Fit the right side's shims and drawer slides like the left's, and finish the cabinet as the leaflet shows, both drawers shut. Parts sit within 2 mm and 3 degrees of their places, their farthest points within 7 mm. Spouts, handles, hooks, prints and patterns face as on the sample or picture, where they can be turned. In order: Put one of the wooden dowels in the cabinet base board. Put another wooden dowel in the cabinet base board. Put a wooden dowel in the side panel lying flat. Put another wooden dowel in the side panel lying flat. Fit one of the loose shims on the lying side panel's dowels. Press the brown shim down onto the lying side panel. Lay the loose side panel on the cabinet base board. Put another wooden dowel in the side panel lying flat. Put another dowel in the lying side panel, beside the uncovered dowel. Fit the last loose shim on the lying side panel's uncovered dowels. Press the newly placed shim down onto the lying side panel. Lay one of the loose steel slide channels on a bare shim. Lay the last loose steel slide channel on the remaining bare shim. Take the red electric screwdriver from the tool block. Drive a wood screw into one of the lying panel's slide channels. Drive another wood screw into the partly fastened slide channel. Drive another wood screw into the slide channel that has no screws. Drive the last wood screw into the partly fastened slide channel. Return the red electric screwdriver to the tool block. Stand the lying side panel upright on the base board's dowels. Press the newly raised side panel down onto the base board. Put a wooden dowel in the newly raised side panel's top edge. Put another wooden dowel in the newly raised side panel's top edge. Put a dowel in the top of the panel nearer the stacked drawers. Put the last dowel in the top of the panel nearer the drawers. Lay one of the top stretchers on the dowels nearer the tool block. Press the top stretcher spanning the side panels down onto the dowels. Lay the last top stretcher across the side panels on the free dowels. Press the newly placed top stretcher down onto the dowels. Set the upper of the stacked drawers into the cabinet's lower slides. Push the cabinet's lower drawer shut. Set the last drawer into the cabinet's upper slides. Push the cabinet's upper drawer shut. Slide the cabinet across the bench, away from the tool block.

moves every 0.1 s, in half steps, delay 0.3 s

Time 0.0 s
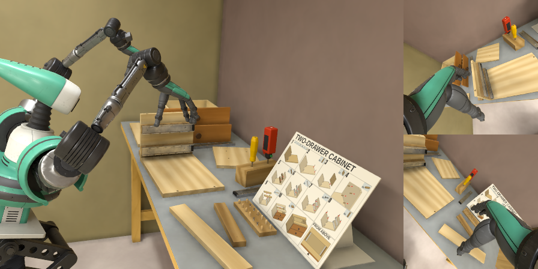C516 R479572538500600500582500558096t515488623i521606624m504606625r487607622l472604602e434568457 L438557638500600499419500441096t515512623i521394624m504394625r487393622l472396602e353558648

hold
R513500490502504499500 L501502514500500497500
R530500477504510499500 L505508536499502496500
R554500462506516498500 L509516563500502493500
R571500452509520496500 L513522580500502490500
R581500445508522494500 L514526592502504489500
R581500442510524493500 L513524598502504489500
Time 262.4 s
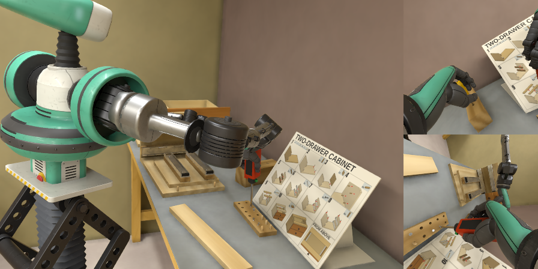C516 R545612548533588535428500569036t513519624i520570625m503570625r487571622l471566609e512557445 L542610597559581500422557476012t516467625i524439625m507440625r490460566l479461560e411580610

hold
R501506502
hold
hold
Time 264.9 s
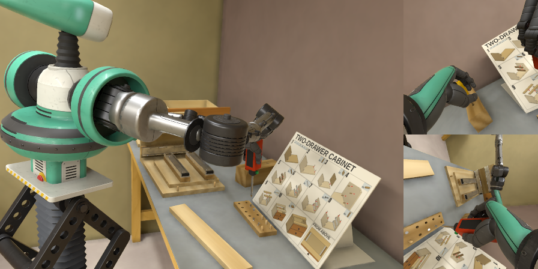C516 R545604548532588535428499569036t515519624i520570625m503570625r487570622l472566609e511556444 L542610597559581500422557476012t516467625i524439625m507440625r490460566l479461560e411580610

R520514493502500513500
R519512496502500513500
R518512494503498510500
R518512494503498510500
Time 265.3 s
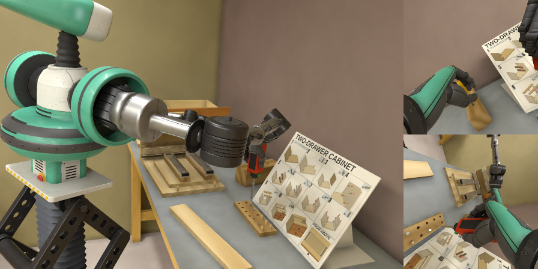C516 R549607547525589537428492568036t515519624i520570625m503570625r487570622l472566609e512558446 L542610597559581500422557476012t516467625i524439625m507440625r490460566l479461560e411580610

R515510496502500509500r500494498l500499500
R508504497
R502500499501500502500
hold
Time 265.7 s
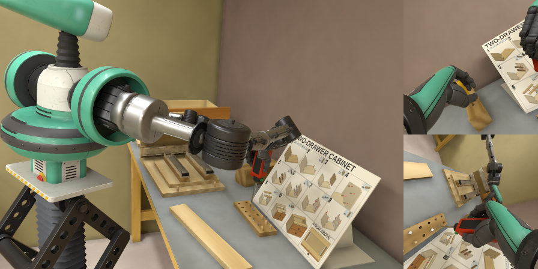C516 R552610546517590539428485568036t515519624i520570625m503570625r487570621l472566609e514560449 L542610597559581500422557476012t516467625i524439625m507440625r490460566l479461560e411580610

R499496498500500500500
R499498498
R499500498
R499504498
hold
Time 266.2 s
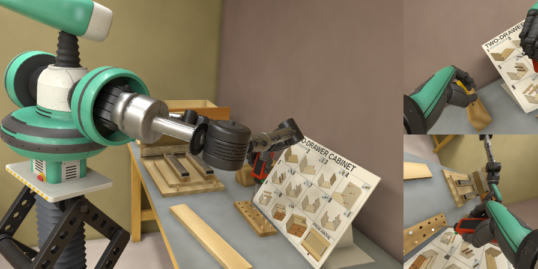C516 R553610546517590539428484567036t515519624i520570625m503570625r487570621l471565609e514560449 L542610597559581500422557476012t516467625i524439625m507440625r490460566l479461560e411580610

hold
hold
R498498501
hold
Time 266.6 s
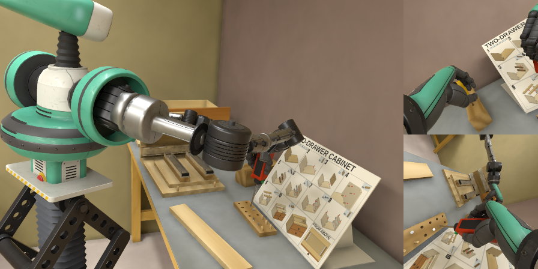C516 R553611546517590539428484568036t515519624i520570625m503570625r487570621l471565609e514560449 L542610597559581500422557476012t516467625i524439625m507440625r490460566l479461560e411580610

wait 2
R500500500
R500502500t501544482m502485494r500495499
R497504500
R497504500
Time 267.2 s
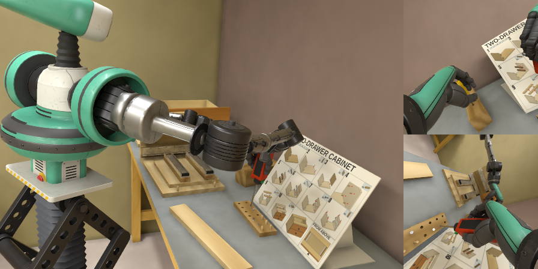C516 R553611546517590539428484568036t515519624i520570625m503570625r487570621l471565609e514560449 L542610597559581500422557476012t516467625i524439625m507440625r490460566l479461560e411580610

R497504500
hold
hold
hold
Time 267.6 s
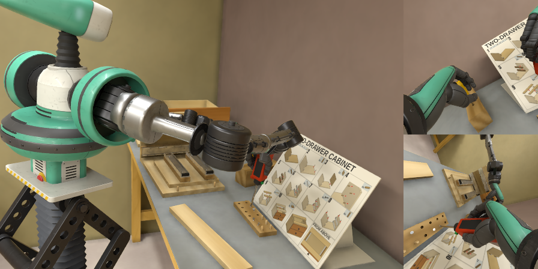C516 R553612546517590540428484568036t514519624i520570625m504570625r487570621l471565609e514561449 L542610597559581500422557476012t516467625i524439625m507440625r490460566l479461560e411580610

hold
hold
hold
R498504501
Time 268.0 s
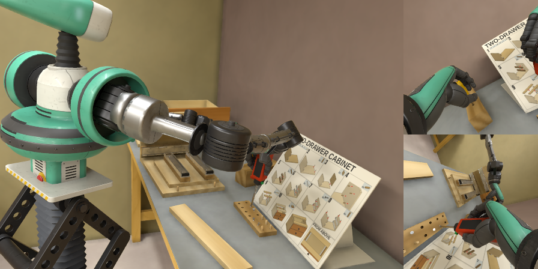C516 R553612546517590540428484568036t514519624i520570625m504570625r487570621l471565609e514561449 L542610597559581500422557476012t516467625i524439625m507440625r490460566l479461560e411580610

hold
hold
hold
hold
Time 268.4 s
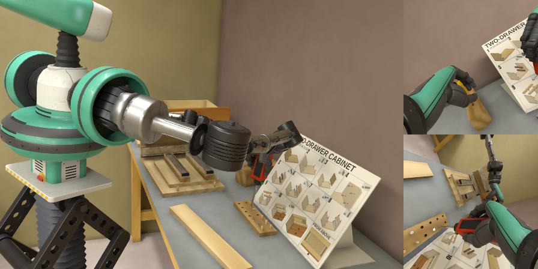C516 R553612546517590540428484568036t514519624i520569625m504570625r486570621l471565609e514561449 L542610597559581500422557476012t516467625i524439625m507440625r490460566l479461560e411580610

R500506500
hold
Rt503545483m500486495r501494499
R498506501
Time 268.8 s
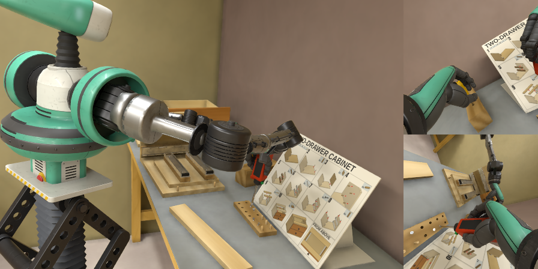C516 R553612546517590540428484568036t514519624i520569625m504570625r486570621l471565609e514561449 L542610597559581500422557476012t516467625i524439625m507440625r490460566l479461560e411580610

hold
hold
hold
hold
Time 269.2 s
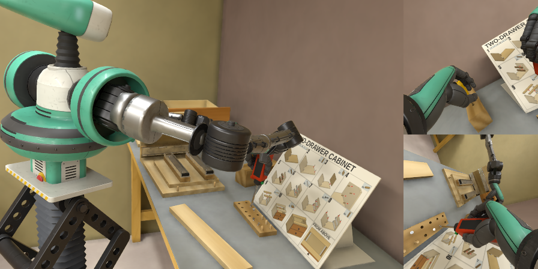C516 R553612546517590540428484568036t514519624i520569625m504570625r487570621l471565609e514561449 L542610597559581500422557476012t516467625i524439625m507440625r490460566l479461560e411580610

R498508501
hold
hold
hold
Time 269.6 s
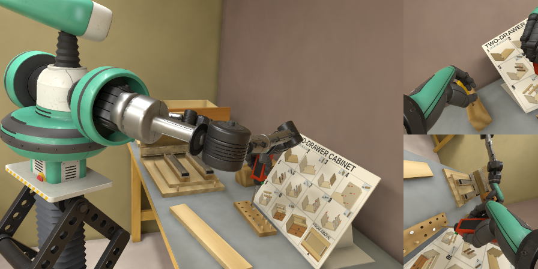C516 R553612546517590540428484568036t514519624i520569625m504570625r487570621l471565609e514561449 L542610597559581500422557476012t516467625i524439625m507440625r490460566l479461560e411580610

hold
R498510501t504545482
hold
hold
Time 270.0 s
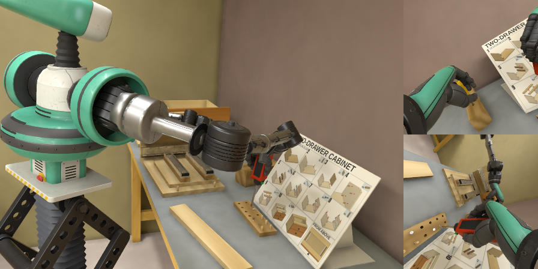C516 R553612546517590540428484568036t514519624i520569625m504570625r487570621l471565609e514561449 L542610597559581500422557476012t516467625i524439625m507440625r490460566l479461560e411580610

hold
hold
R500504500
R502496499
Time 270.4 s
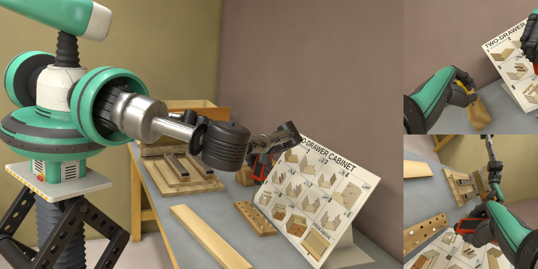C516 R552612546517590540428484568036t514519624i520569625m504570625r487570621l471565609e514561449 L542610597559581500422557476012t516467625i524439625m507440625r490460566l479461560e411580610

R502490499
R502486499
R502482499
R502480499
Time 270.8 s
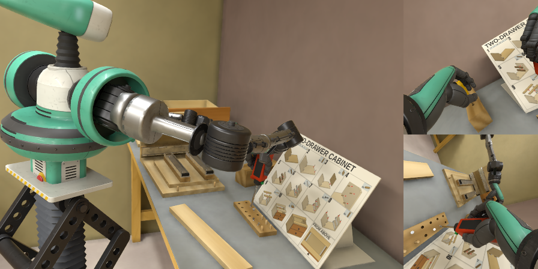C516 R553611546517590539428484568036t514519624i520569625m504570625r487570621l471565609e514561449 L542610597559581500422557476012t516467625i524439625m507440625r490460566l479461560e411580610

R499478498
R499476498
R500474500500500500500
R500476500
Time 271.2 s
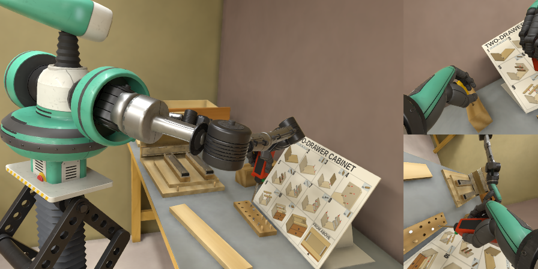C516 R553608546517590539428484568036t514519624i520569625m504570625r487570622l471565609e514560449 L542610597559581500422557476012t516467625i524439625m507440625r490460566l479461560e411580610

R498484501
hold
hold
hold
